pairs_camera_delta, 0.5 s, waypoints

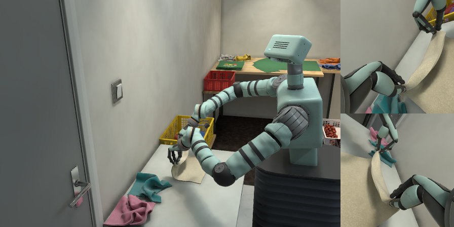R 75 170 1756, -3 94 33, -92 10 -38, 1, tips 11 29 105, 19 42 105, 4 43 106. L 22 234 1593, -2 92 40, 84 24 -49, 0, tips 14 -29 105, 20 -41 105, 3 -41 105. Base. Camera 997, -3 -93 -36

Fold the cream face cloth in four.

R: position x=+25 y=+6 z=-3 rotation rx=+0.0 ry=-0.2 rz=-0.1 grip=+1 thumb thumb_x=+5 thumb_y=+25 thumb_z=-10 index index_x=-3 index_y=-14 index_z=-7 middle middle_x=+0 middle_y=-8 middle_z=-5 | L: position x=+30 y=+12 z=-6 rotation rx=-0.4 ry=-0.3 rz=-0.3 thumb thumb_x=+1 thumb_y=-24 thumb_z=-10 index index_x=-4 index_y=+14 index_z=-7 middle middle_x=+1 middle_y=+6 middle_z=-3 | base forward=+0 left=+1 turn_left=+0.0
